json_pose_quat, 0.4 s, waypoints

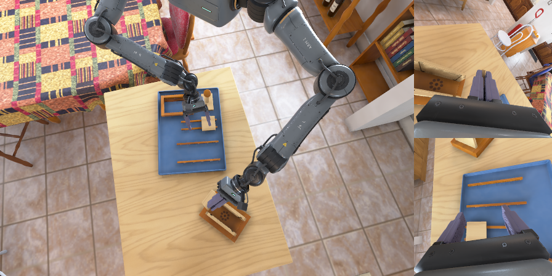R 378 205 112, 40 52 -75, 70 -71 -11, 80. L 646 438 202, 76 -33 -56, -6 -90 44, 7. Base. Camera 672 434 1079, -26 -16 -95, -53 85 0
{"right": {"position": [0.378, 0.205, 0.112], "rotation": [0.179, -0.873, -0.338, -0.301], "gripper": 0.080}, "left": {"position": [0.646, 0.438, 0.202], "rotation": [0.218, 0.881, 0.071, 0.414], "gripper": 0.007}, "base": [0.000, 0.000, 0.000]}

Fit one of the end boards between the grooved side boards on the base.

{"right": {"position": [0.326, 0.213, 0.089], "rotation": [0.097, -0.911, -0.305, -0.261]}, "left": {"position": [0.659, 0.478, 0.189], "rotation": [0.158, 0.882, 0.043, 0.443], "gripper": 0.000}}
